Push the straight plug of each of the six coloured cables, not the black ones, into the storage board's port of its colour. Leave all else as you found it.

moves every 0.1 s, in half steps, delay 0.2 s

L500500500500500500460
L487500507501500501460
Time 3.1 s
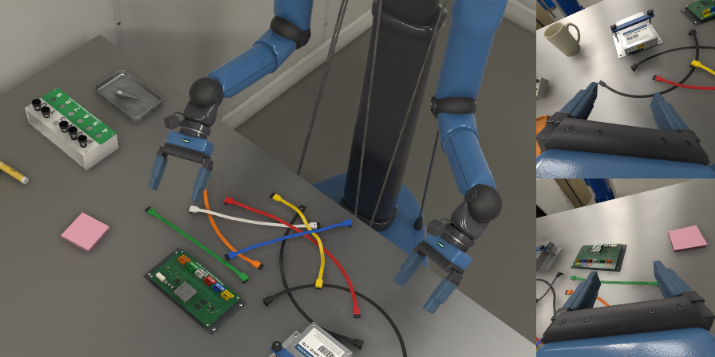C550 R464870550473554420409514540094e528846660 L589871489445562444457536583094e619846601

L470498517503502503460
L445498532505502506500
L419500545508502509500
L403500554509504510500
L400500557509506510500
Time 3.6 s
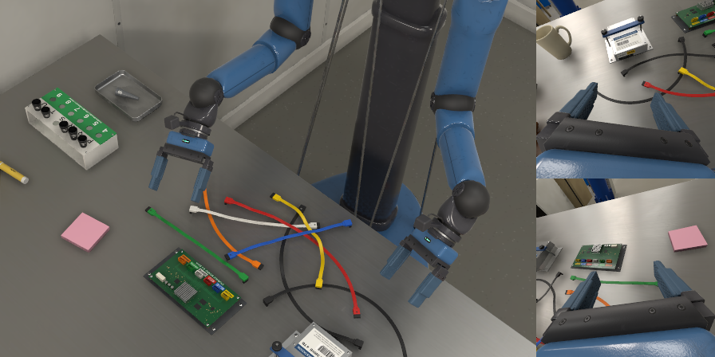C550 R464870550473554420409514540094e528846660 L580871494442562447457532584094e619846603

L399500555511506512460
L397500557511504512460
L397500557511504512466
L397500557511506512500
L399500555511506512500
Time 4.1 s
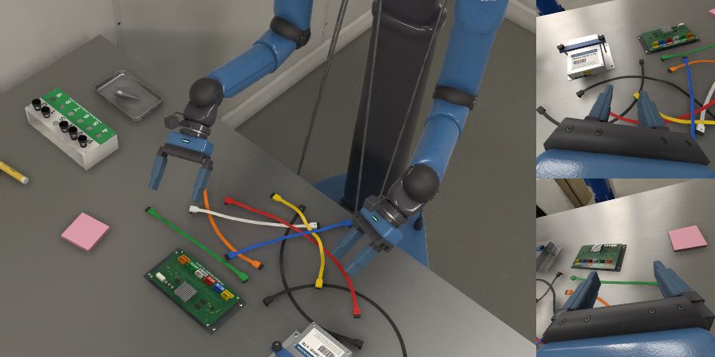C550 R464870550473554420409514540094e528846660 L548871511434560456458518589030e622845608

L397500557511504512500
L399510555509504510500
L402524553509504510500
L417538546508504509500
L435546536507504507500
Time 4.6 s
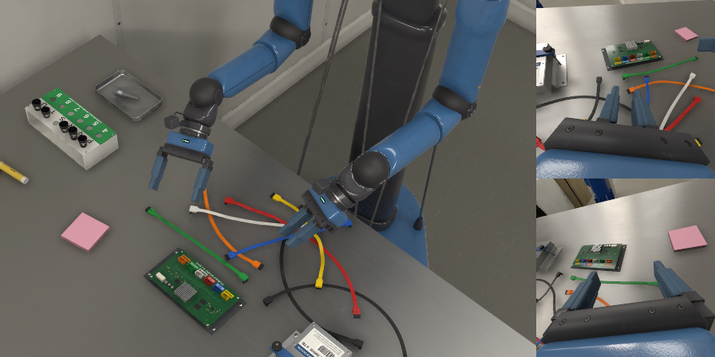C550 R464870550473554420409514540094e528846660 L520874526426557464460505591025e619846604

L455542525
L473532514503502503500
L486518508
hold
hold
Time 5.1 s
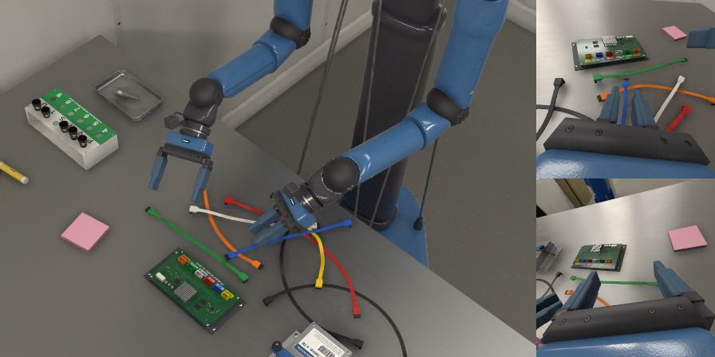C550 R464870550473554420409514540094e528846660 L508884532423556468462500592025e616846601

L499500499
L483506494
L467510487
L454516483501500499500
L450520481
L461522487
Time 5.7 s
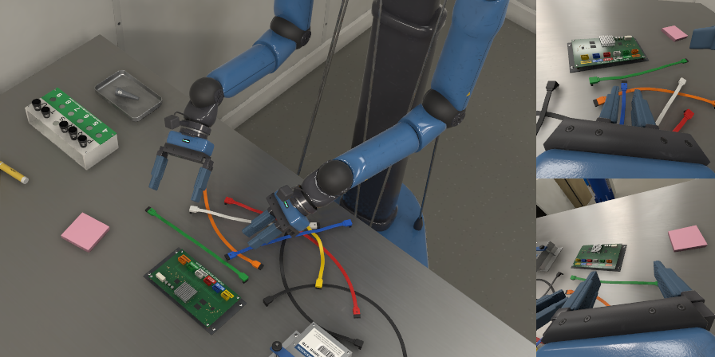C550 R464870550473554420409514540094e528846660 L504885531423555468462500592025e613845598

L478522493
R501498501 L492516497
L499510499500500500475
hold
hold
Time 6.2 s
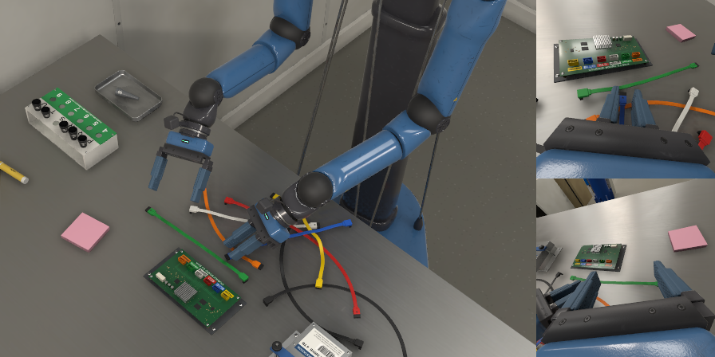C550 R464870550473554420409514540094e528846660 L495891528423556468462500592025e604844592

hold
hold
hold
L500496500
L501476501
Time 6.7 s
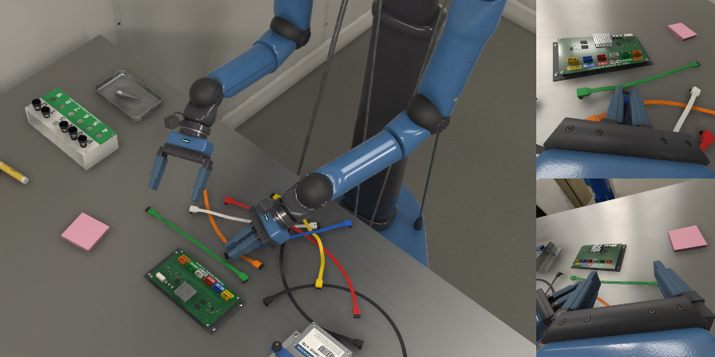C550 R464870550473554420409514540094e528846660 L495892528424556468462500592013e604844592

L504452504497502500500
L511424512492506494500
L520400519485510489500
L527388527479514486500
L534386534475518485500
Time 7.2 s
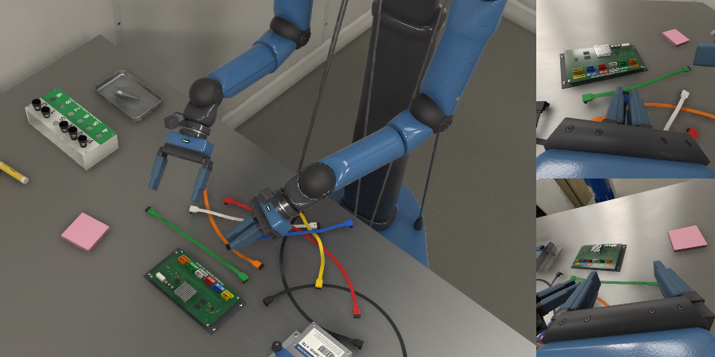C550 R464870550473554420409514540094e528846660 L497881529424557468464503593013e606844594

L542390540470524479500
L548394546461530473500
L552402547455538468500
L549412544448546461500
L530438518442552455500
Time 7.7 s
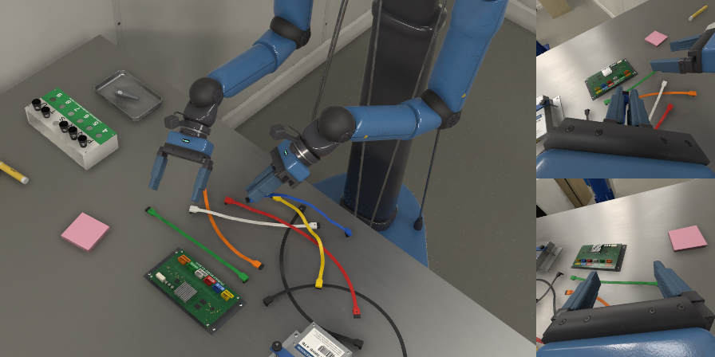C550 R464870550473554420409514540094e528846660 L507850539428561467486534593013e611845598

L506470489440558449500
L482500462440564447500
L466522442441564448500
L460532433444566448500
L457534433447568448500
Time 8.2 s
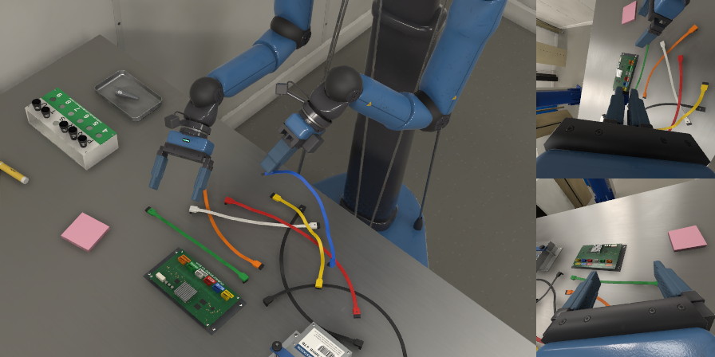C550 R464870550473554420409514540094e528846660 L512838539441573464557568546013e600843591

L457536433450570448500
L457538430451572447500
L457544430454572447500
L457554433460570450500
L465574448472552463500
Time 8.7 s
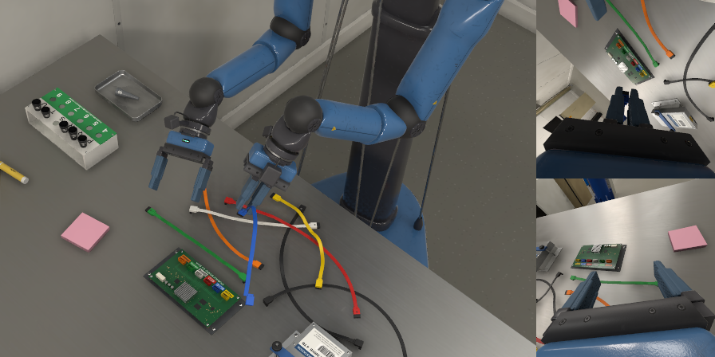C550 R464870550473554420409514540094e528846660 L501848521455581462589537473013e587837582

L473592462484532477500
L484598477491516490500
L489594488
L492578491
L492558491
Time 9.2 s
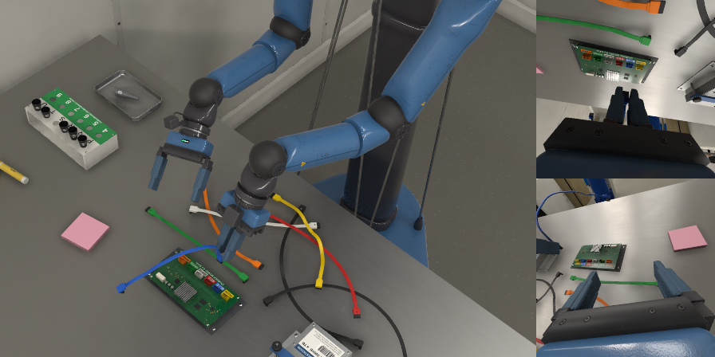C550 R464870550473554420409514540094e528846660 L492869508464584460574500433013e579831576

L492544494
L494532497
L497516497
L500504500500500500500
hold
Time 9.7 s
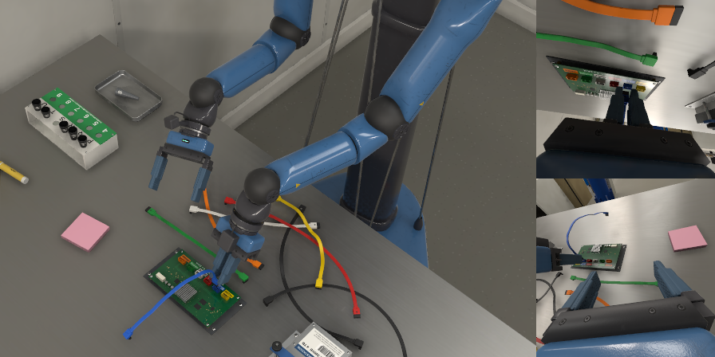C550 R464870550473554420409514540094e528846660 L490886505464584460574500433013e577830574

hold
hold
hold
hold
hold
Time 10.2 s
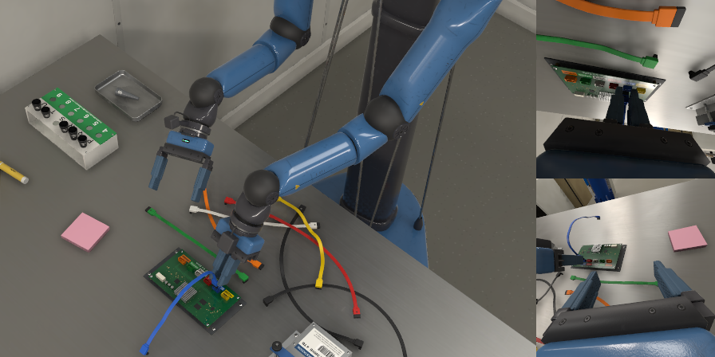C550 R464870550473554420409514540094e528846660 L490886505464584460574500433013e577830574

hold
hold
hold
hold
hold
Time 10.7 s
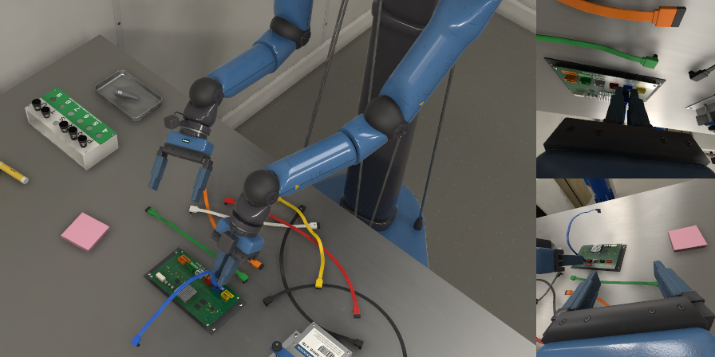C550 R464870550473554420409514540094e528846660 L490886505464584460574500433013e577830574

hold
L503500497
L504500496
L503504497
L501508499497500500500
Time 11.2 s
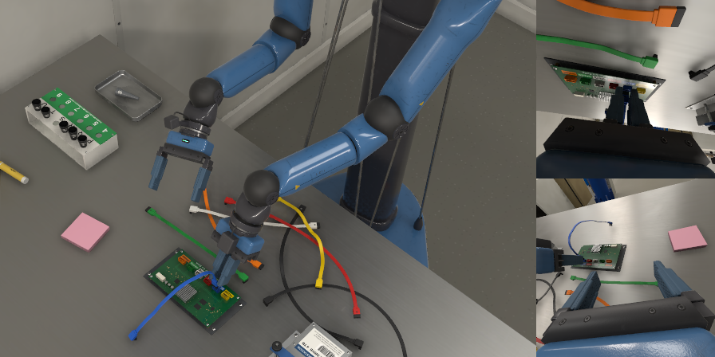C550 R464870550473554420409514540094e528846660 L490886505464584460574500433013e577830574

L500510500
L500514500
L501518501
L503524503
L503530503
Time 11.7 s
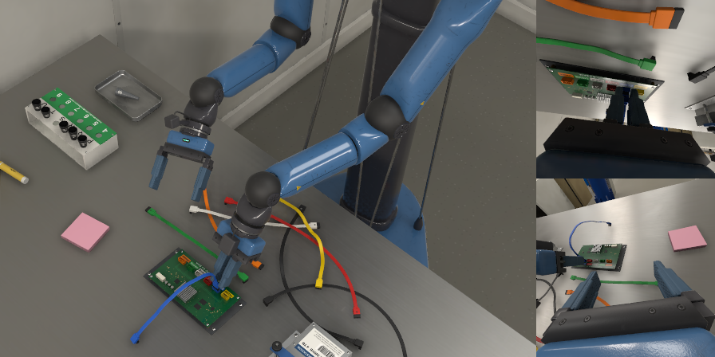C550 R464870550473554420409514540094e528846660 L491887505463583458574499433013e577830574

L504532502
L506528503
L504524502
L501516501
L501506501
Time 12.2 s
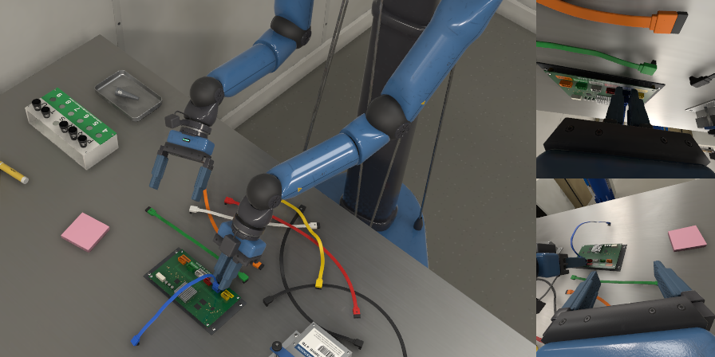C550 R464870550473554420409514540094e528846660 L491889505462582457574499433013e578830575

L500506500
hold
hold
hold
L500500500
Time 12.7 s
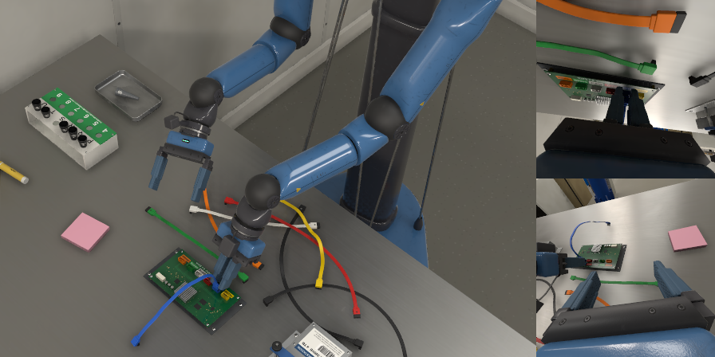C550 R464870550473554420409514540094e528846660 L491889505463583458574499433013e577830574

L500496500500500500500
hold
hold
hold
L500498500500500500510
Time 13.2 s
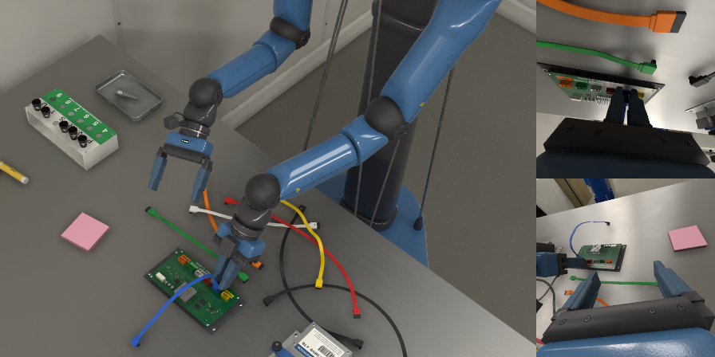C550 R464871550473554420409514540094e528846660 L491889505464583459574499433013e578830575

L500498500500500500503
R504500502501498501460 L501496501
R522500512508484503460 L511484512
R543500526518466505460 L523464525
R571500541524444508500 L535446538501498501500
